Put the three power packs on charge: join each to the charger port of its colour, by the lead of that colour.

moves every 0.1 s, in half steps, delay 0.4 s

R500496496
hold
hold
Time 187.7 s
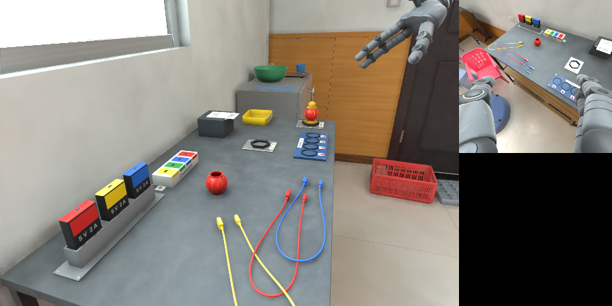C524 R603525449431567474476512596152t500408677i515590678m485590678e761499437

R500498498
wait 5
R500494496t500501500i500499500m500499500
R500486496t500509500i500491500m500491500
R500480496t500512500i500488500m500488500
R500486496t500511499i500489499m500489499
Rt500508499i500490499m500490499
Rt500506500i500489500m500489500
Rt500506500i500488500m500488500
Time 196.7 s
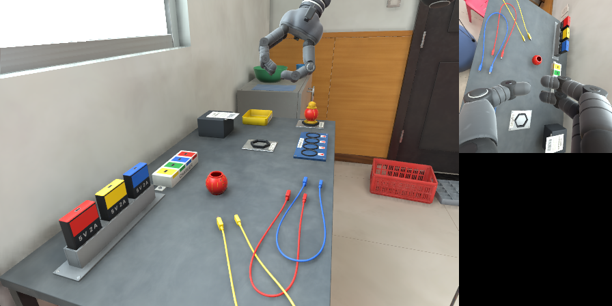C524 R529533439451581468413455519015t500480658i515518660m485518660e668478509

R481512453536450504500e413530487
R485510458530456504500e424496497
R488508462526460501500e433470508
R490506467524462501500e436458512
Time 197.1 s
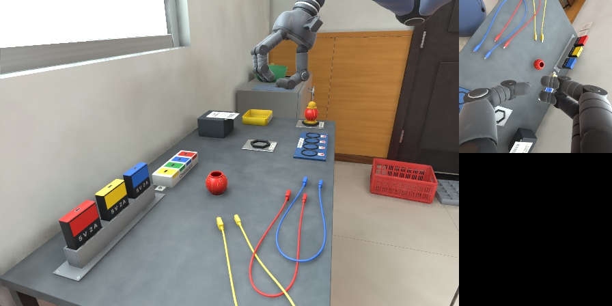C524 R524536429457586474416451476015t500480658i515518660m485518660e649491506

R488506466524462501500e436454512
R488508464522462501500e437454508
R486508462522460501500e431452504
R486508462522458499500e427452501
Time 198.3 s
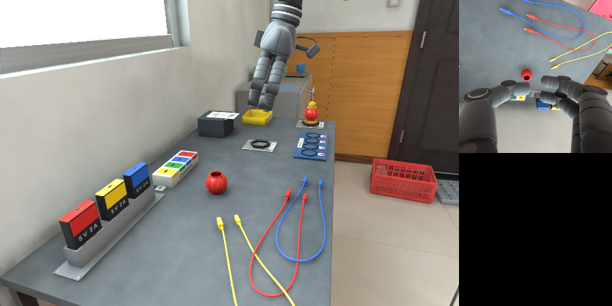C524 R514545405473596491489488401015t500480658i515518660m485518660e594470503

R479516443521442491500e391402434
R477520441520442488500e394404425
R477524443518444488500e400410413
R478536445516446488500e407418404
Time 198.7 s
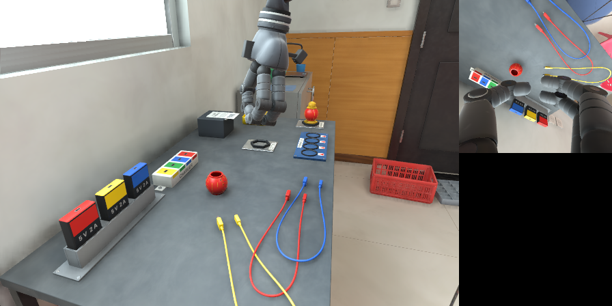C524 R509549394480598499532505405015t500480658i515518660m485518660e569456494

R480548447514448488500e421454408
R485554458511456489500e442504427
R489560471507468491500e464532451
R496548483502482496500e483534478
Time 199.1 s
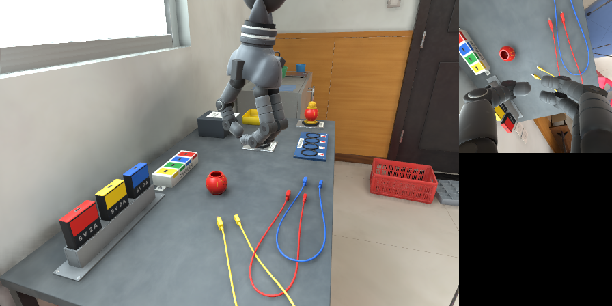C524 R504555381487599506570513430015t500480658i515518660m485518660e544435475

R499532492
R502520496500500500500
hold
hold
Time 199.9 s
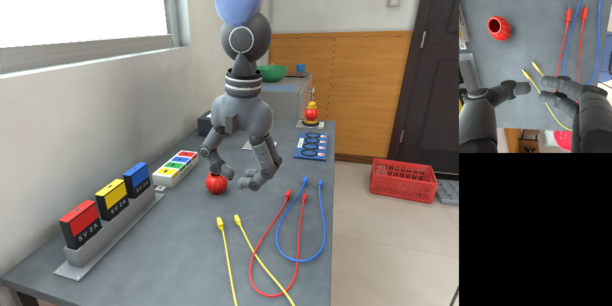C524 R501571373493599510589511456015t500480658i515518660m485518660e528435456

hold
R498508500
R492520501
R488530501
R484538500500502500500
R484542502
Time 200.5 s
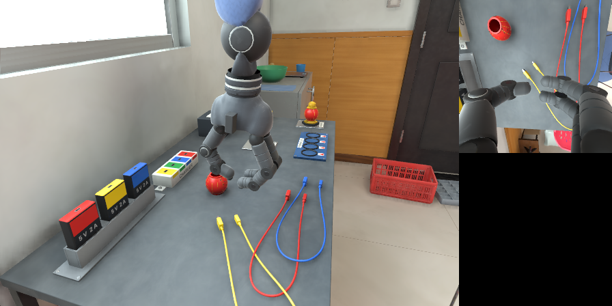C524 R500571373493599510589511456015t500480658i515518660m485518660e528435456

R486538502
R490528501
R496518500
R498506500
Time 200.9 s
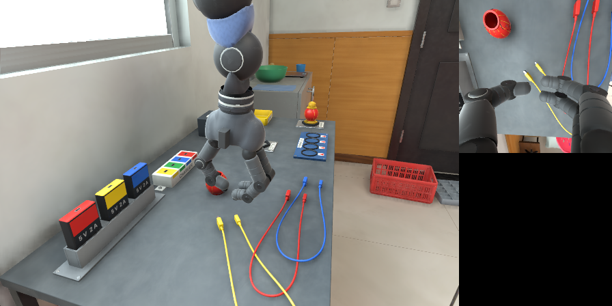C524 R497579374493599510589511455015t500480658i515518660m485518660e528440455

R500500498
hold
hold
hold
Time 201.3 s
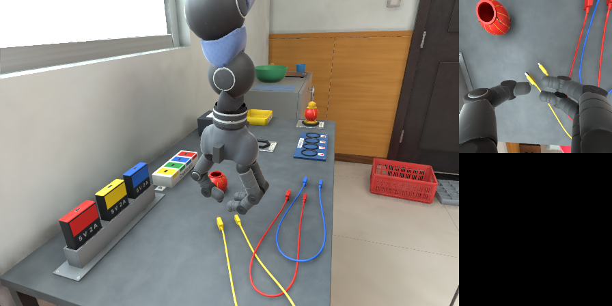C524 R495585375493599510589511455015t500480658i515518660m485518660e528445454

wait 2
R497506492
R490518485
R485530478502502502500e487522476
R483536476e485524472
R488534480500500500500
R493528489
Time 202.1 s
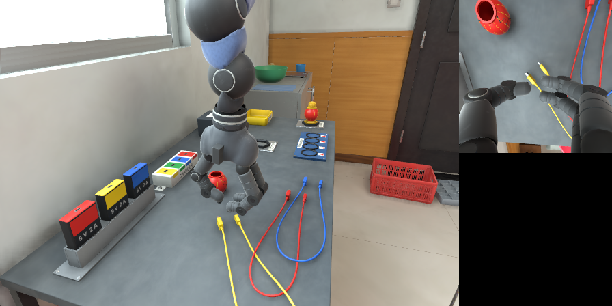C524 R495586374493599510589511455015t500480658i515518660m485518660e527446454

R499524494
R502518496
R502514498
R500510498
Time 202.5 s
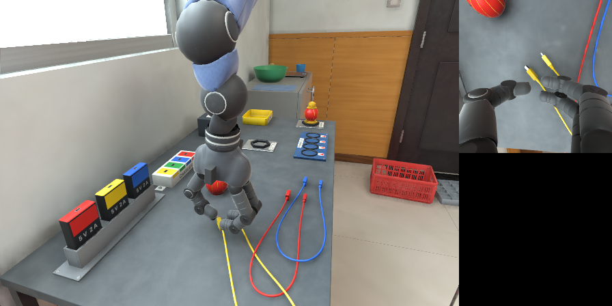C524 R491594370493599511588511455015t500480658i515518660m485518660e524451448

R500508498
R500506498
hold
Rm500501502
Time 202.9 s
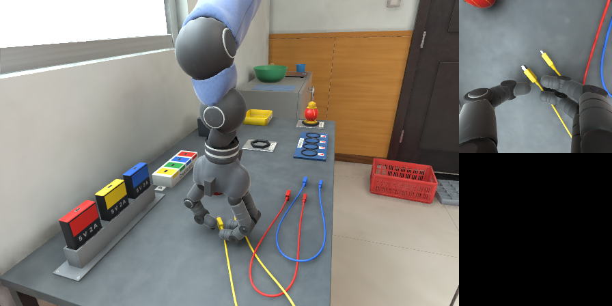C524 R491599370493599511588511455015t500480658i515518660m485518660e524455447

hold
hold
Rt500505500i500495500m500497502
hold
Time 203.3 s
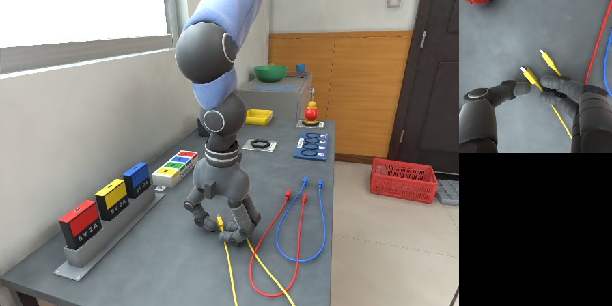C524 R491600370493599510588511455015t500480658i515518660m485517658e525456447

Rt500505500m500501501
Rt500504500i500495500
Rt500503500i500495500
Rt500503500i500495500
Rt500502498i500498499m500498501
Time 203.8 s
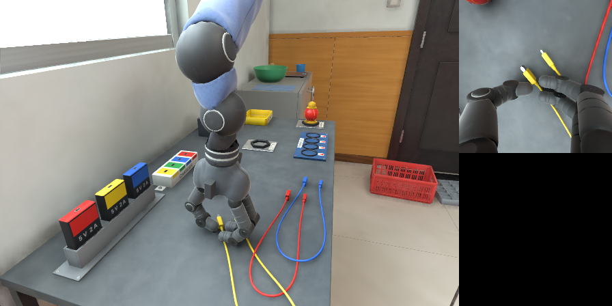C524 R491600370493599510589511455008t500485658i515514660m485516659e525456447

Rt500511493i500491495m500491497
Rt500518487i500485490m500485493
Rt500518487i500483489m500485492
Rt500514491i500486492m500491497
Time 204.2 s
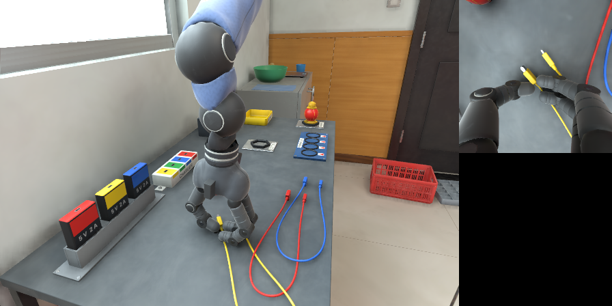C524 R491600370493599510588511455004t500488659i515510660m485517658e525456447

Rt500511494i500487495m500497501
R502494496t500508496i500490496m500500501
R502486498t500506497i500491497m500501502
R502476498t500504498i500492497m500502502
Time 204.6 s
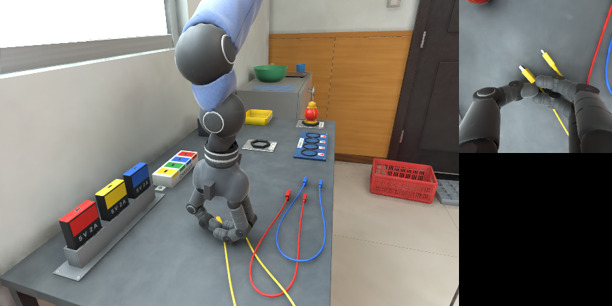C524 R491600370493599510588511455000t500493655i515509658m485506654e525456447

R500466498t500502499i500494498m500503502
R500456498t500501500i500495499m500504502
R500446498e499462508
R502440498
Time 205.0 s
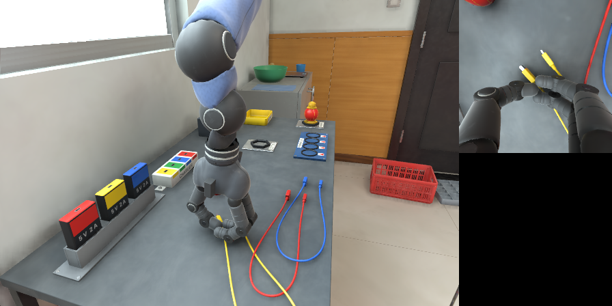C524 R491599370493599511588511455000t500493657i515508660m485507657e524455447

R502436498
R500444498
R500462496
R502478498
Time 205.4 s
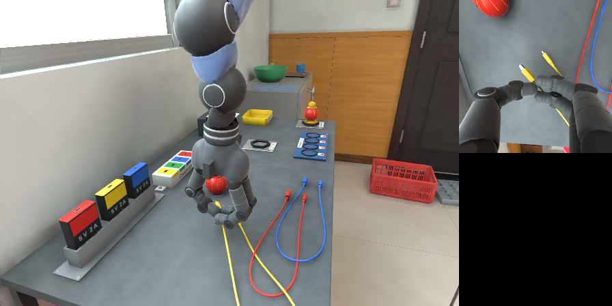C524 R491589370492599510588511455000t500492659i515508661m485510659e524449449

R502490498
hold
hold
R500484498498502502500
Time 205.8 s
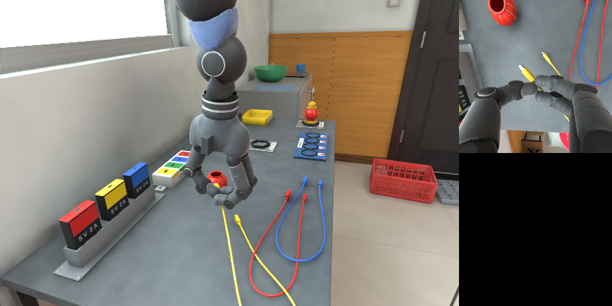C524 R491578370493599510588511455000t500492659i515507661m485510659e525442450

R500466498494502501500
R502444500488504503500
R500430504479508506500e548462572
R494424515471510507500e568454591
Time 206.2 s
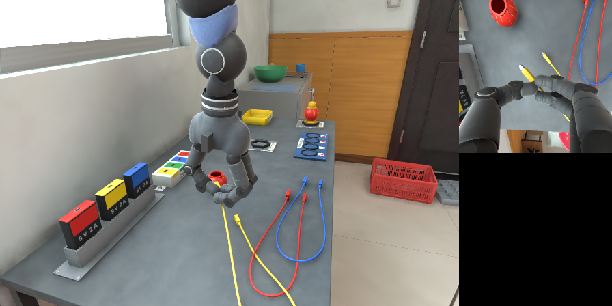C524 R491578370493599510588511454000t500492659i515507661m485510659e525441451

R487418527465510506500e591466610
R479430538461512503500e609492618
R472452551459512503500
R465466558459512505500
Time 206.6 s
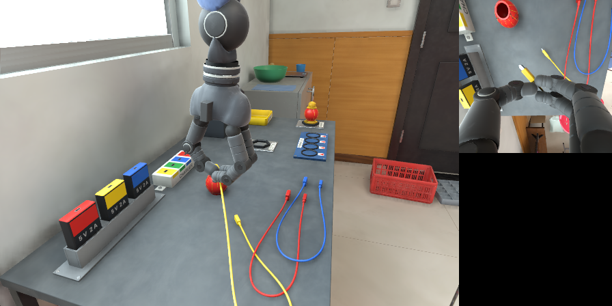C524 R490565371489599499586508449000t500492659i515507661m485510659e531435460

R458478567455514505500
R452492577447514502500
R447500588441514501500
R446502592440514499500e593572546
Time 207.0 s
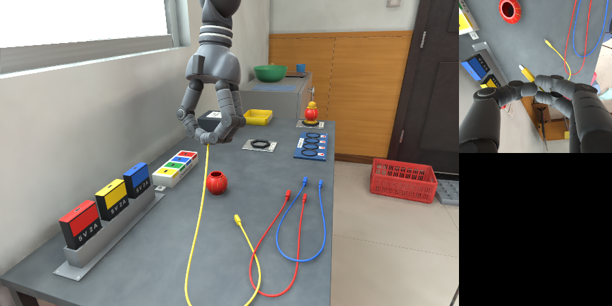C524 R485552380485595472581496441000t500492659i515507661m485511659e552431483

R444504596440514499500e569572529
R442504598438512496500e543578511
R440514597440510495500
R434524593444508495500
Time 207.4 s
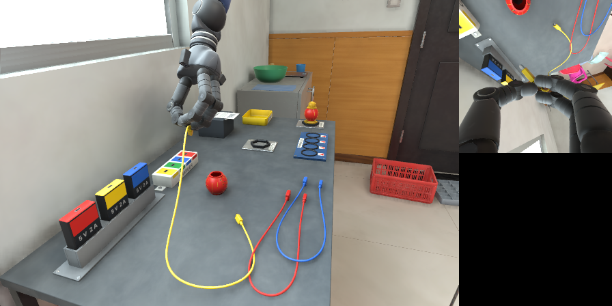C524 R474550397480578440574472439000t500492659i515507661m485511659e577443500

R444552566452506494500
R456578529462504495500
R470584500476502497500
R479574491490502499500
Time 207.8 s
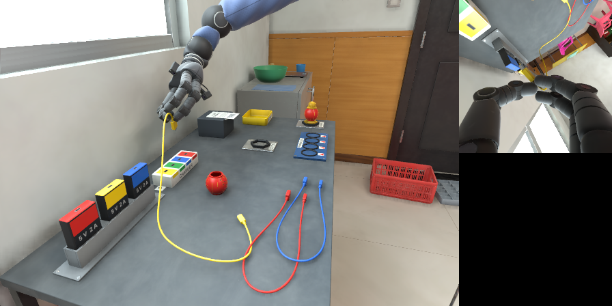C524 R461551418477546414568444452000t500492659i515507661m485511659e586458503

R485552492
R491534495
R495518495
R498508496
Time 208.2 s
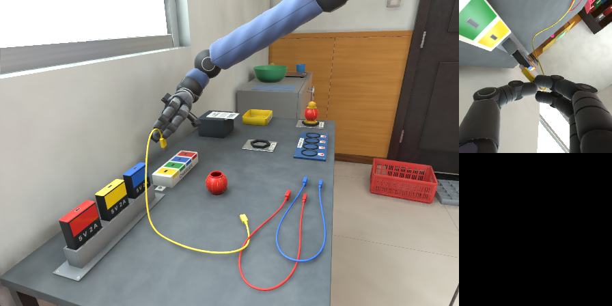C524 R451566424477525406565432467000t500492659i515507661m485511659e577479492

hold
hold
hold
hold
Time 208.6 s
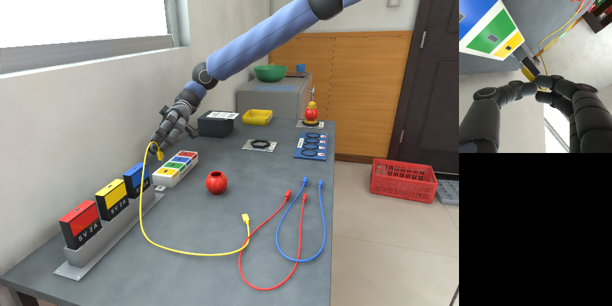C524 R449573423477524406565432466000t500492659i515507661m485511659e572484487

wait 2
R506506501498502500500
R510516503498504502500
R510520503498506502500
R506516503
R504514500
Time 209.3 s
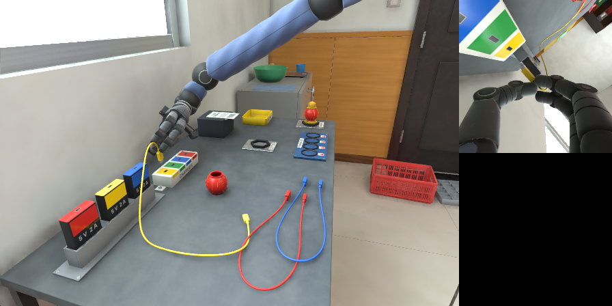C524 R449574424476524406565432466000t500492659i515507661m485511659e572485487

R500508498
R502508496
R502506496
R502506498
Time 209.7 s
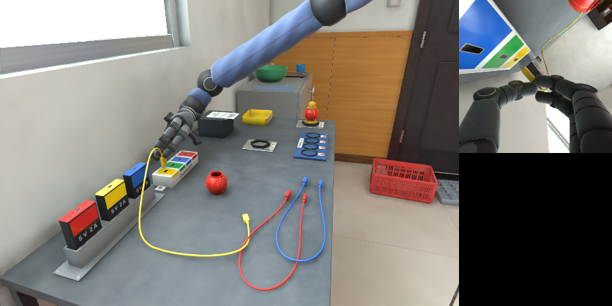C524 R451578425473523406564432465000t500492659i515507661m485511659e575489487

R502504498502500500500
R502504500504500500500
R502504502506500499500
R502506502506502499500
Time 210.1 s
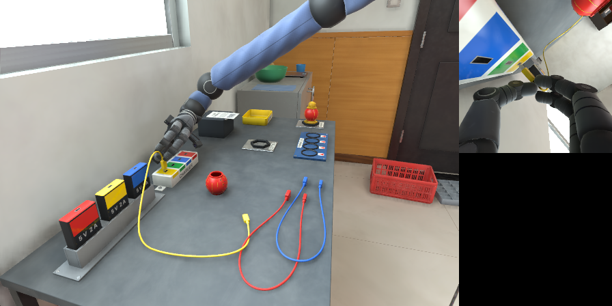C524 R451581425473523406564432465000t500492659i515507661m485511659e574490486

R504506502506500499500
R504508500506500499500
R502510498504500498500
R502512498502500498500
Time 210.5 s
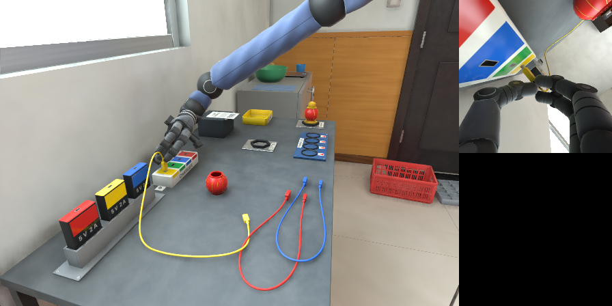C524 R451582425473526407564433463000t500492659i515508661m485511659e574489486

R502512498502500498500
R502514496t500502498i500493497m500499500
R504514497
R504514497t500502498i500491496m500498499
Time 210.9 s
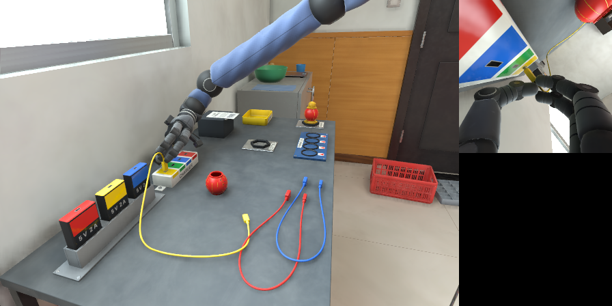C524 R451583426473529408564434461000t500493658i515509661m485511659e573488486

hold
Rt500503498i500490496m500497499
hold
Rt500504497i500489495
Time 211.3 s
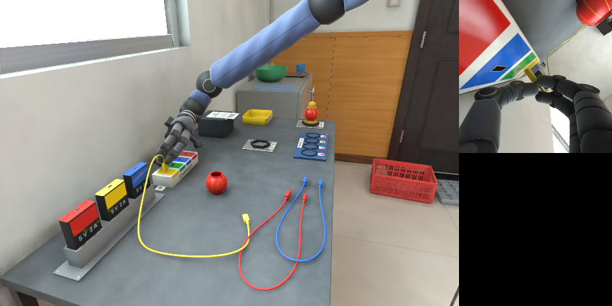C524 R451584426473530408563433460000t500494658i515511662m485510659e572488486

hold
Rt500505497i500488495m500497499
hold
Rt500506496i500487494m500497498
hold
Rt500507495i500486494m500496498
R504504497
R504500497
R504498498t500509494i500485493m500496498
R504496498
Rt500510493i500484492m500495498
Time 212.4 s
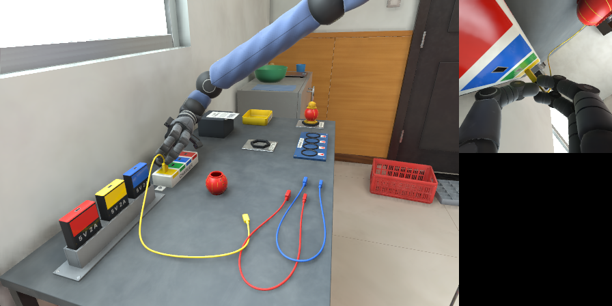C524 R451584426474530408563433460000t500495658i515511662m485508658e572488485

R504494497
Rt500511492i500484491m500495497
hold
R502496498t500513491i500483490m500494496
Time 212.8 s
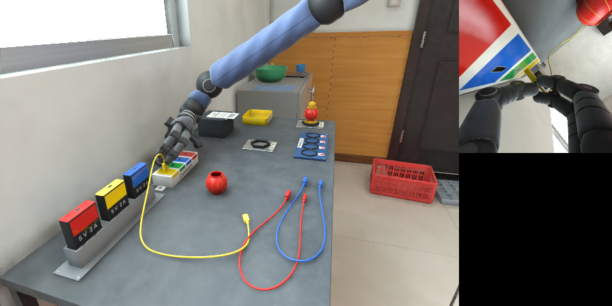C524 R451584426474530408563433460000t500495658i515510662m485506658e573488486

hold
Rt500511492i500484491m500495497
hold
Ri500485491m500496497
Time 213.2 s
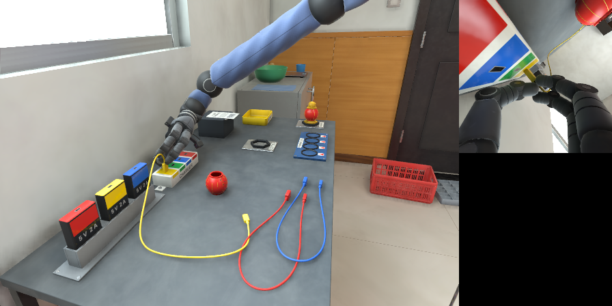C524 R451584426474530408563433460000t500494658i515509662m485505658e573488486

Rt500505495i500491494m500500499
Rt500494499i500502496m500508501
Rt500486501i500510498m500513503
Rt500485501i500512499m500512502
Rt500488501m500508502
Rt500496500i500504501m500505501
Rm500502501
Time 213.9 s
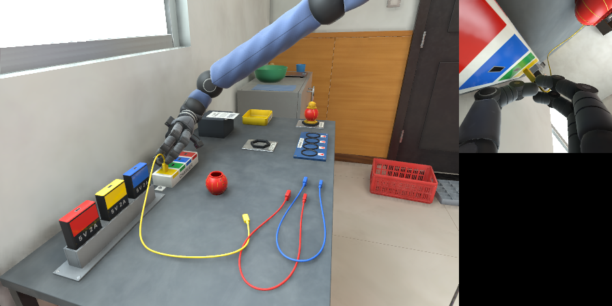C524 R451584426473529408563433460000t500493658i515509661m485507657e573488486

Rt500501500m500501500
Ri500499500
hold
hold
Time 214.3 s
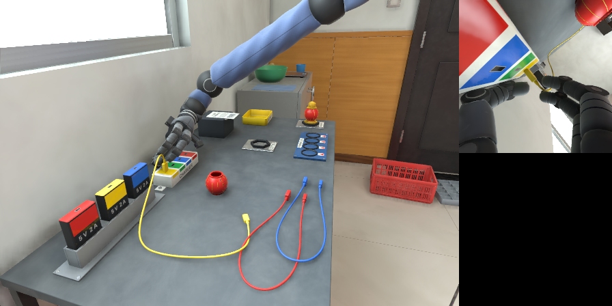C524 R451584426473529408563433460019t500478659i515520660m485519660e573488486

R505488509t500502499i500499499m500499500
R508474521t500505498i500496498m500496499
R512458536t500502499i500498499m500498499
R516444538t500505498i500495498m500496498
R517416526504500498500t500499501i500501501m500501501
R525398507510500497500
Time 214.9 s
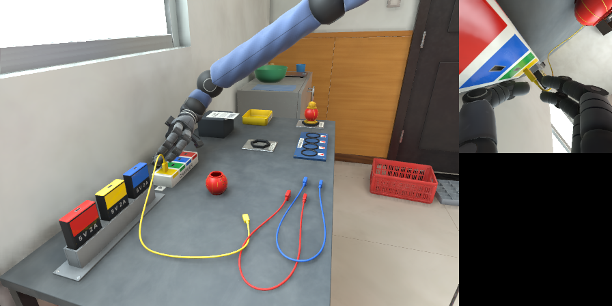C524 R451583427473529408563433460018t500479659i515519660m485519660e574487487

R558404491521500494500e557408559
R593428477529500489500e573404561
R614456472534500488500e578414552
R623480469538500488500
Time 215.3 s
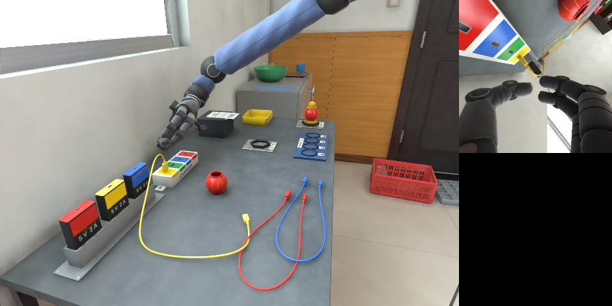C524 R454571434473531409563434459010t500483657i515516659m485516659e580479494

R623492469542500487500
R623494469546500483500
R623494467549500482500e538442515
R625496465551500482500e517450508
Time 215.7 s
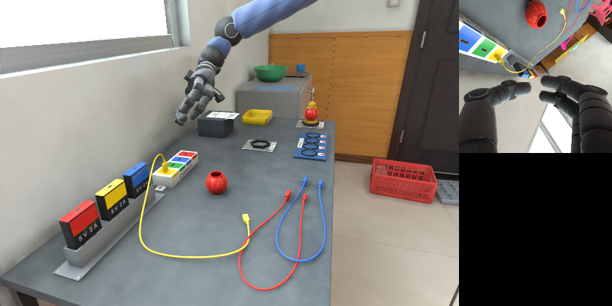C524 R472556431474550417558440445014t500481658i515518660m485518660e597459508

R625496465553500482500e500458504
R625498465551502482500e480466498
R623498467548502484500e457472489
R619504466548500484500e426472481
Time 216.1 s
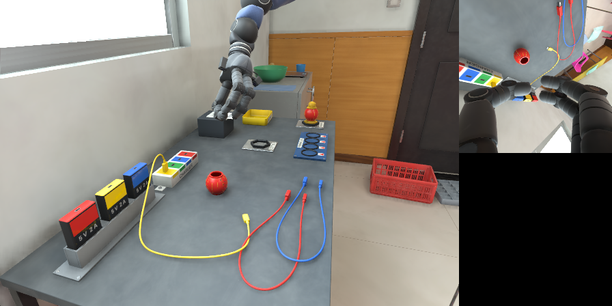C524 R499555425480577439551456426014t500481658i515518660m485518660e612446514

R615530468546502483500
R600554472542502485500
R569582478536500488500
R538598486529500489500e380558439
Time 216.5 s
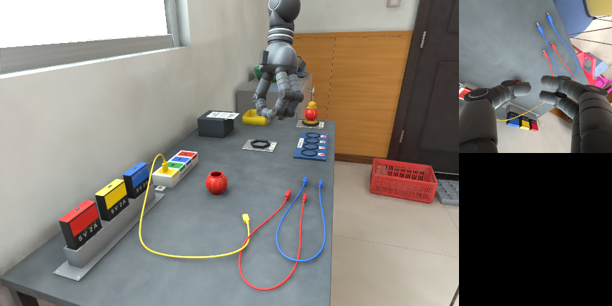C524 R527555419488595472545480413014t500481658i515518660m485518660e610438514

R517592492521502492500e410552449
R507574495513502495500
R502550496506500497500
R502530496
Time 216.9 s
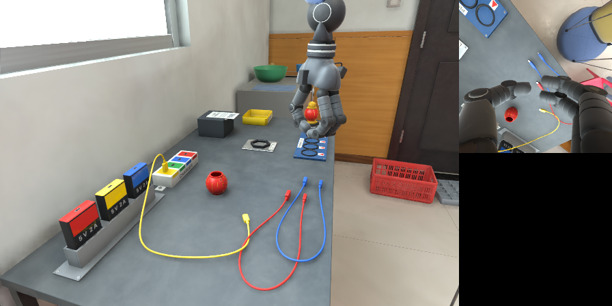C524 R548567414496600502543503410014t500481658i515518660m485518660e587442505

R502514496
hold
hold
hold
